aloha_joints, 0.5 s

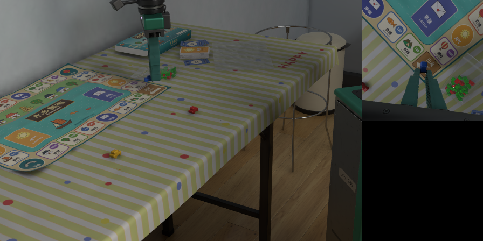R joints -63 47 8 76 12 56 -28, 552 598 46, 0 0 -100, 100 -6 0, 14. Camera -877 813 611, 88 -17 -44, -21 -98 -4
[-1.094, 0.818, 0.139, 1.334, 0.202, 0.979, -0.487, 0.11]

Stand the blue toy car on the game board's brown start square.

[-1.081, 0.850, 0.135, 1.347, 0.190, 0.932, -0.493, 0.31]
